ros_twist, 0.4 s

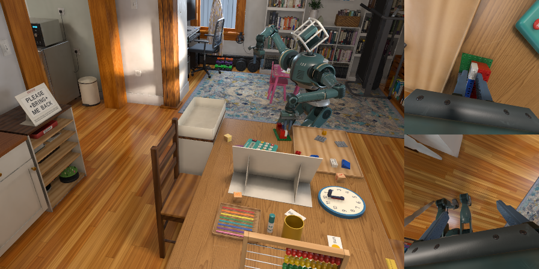R 321 -266 1055, 0 0 -100, 0 -100 0, 110. L 462 437 824, -1 1 -100, 94 -34 -1, 20. Base. Camera 1613 1900 1768, -30 -82 -49, -94 34 1

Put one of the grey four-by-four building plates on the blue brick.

right_twist: {linear: {x: 0.000, y: 0.000, z: 0.000}, angular: {x: 0.00, y: 0.00, z: 0.00}}
right_gripper: {position: 0.110}
left_twist: {linear: {x: -0.059, y: 0.040, z: 0.025}, angular: {x: 0.00, y: 0.00, z: 0.00}}
left_gripper: {position: 0.020}
cmd_vel: {linear: {x: 0.000, y: 0.000}, angular: {z: 0.000}}
